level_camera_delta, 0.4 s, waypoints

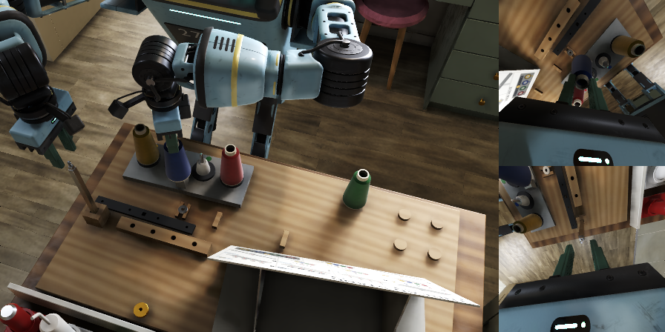R -350 701 530, 1 100 0, -31 1 -95, 32. L -157 744 594, -1 100 0, -20 0 98, 25. Base. Camera 966, 0 81 58, 100 0 0

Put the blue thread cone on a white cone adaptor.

R500499500500500500500 L481490568501496500475 B500500500
